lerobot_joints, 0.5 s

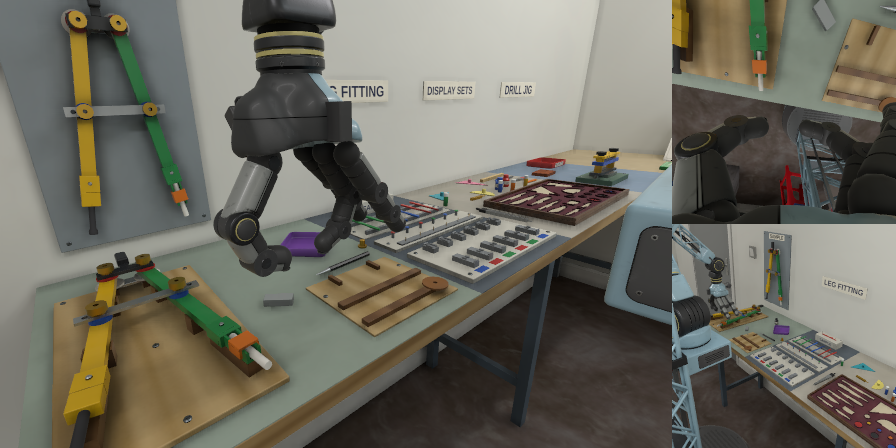R joints -99 37 -67 129 49 46 85, 407 341 149, 0 0 -100, 7 -100 0, 37, tips 0 -31 158, 30 124 157, 0 29 160, -30 124 158. Torso joints 490. Camera 134 533 297, 71 -62 -33, -67 -74 -4
{"j1.pos": -99.0, "j2.pos": 36.5, "j3.pos": -66.7, "j4.pos": 128.7, "j5.pos": 48.9, "j6.pos": 46.4, "j7.pos": 84.9, "grip.pos": 24, "thumb_x.pos": 0.0, "thumb_y.pos": -31.2, "thumb_z.pos": 157.7, "index_x.pos": 30.3, "index_y.pos": 124.1, "index_z.pos": 157.0, "middle_x.pos": 0.0, "middle_y.pos": 29.1, "middle_z.pos": 160.3, "ring_x.pos": -30.3, "ring_y.pos": 123.9, "ring_z.pos": 157.8, "t1.pos": 490.1}

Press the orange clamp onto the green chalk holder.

{"j1.pos": -99.1, "j2.pos": 36.5, "j3.pos": -66.8, "j4.pos": 128.8, "j5.pos": 48.7, "j6.pos": 46.6, "j7.pos": 85.0, "grip.pos": 24, "thumb_x.pos": 0.0, "thumb_y.pos": -31.0, "thumb_z.pos": 157.7, "index_x.pos": 30.3, "index_y.pos": 124.1, "index_z.pos": 157.0, "middle_x.pos": 0.0, "middle_y.pos": 29.1, "middle_z.pos": 160.4, "ring_x.pos": -30.3, "ring_y.pos": 124.2, "ring_z.pos": 157.8, "t1.pos": 490.1}
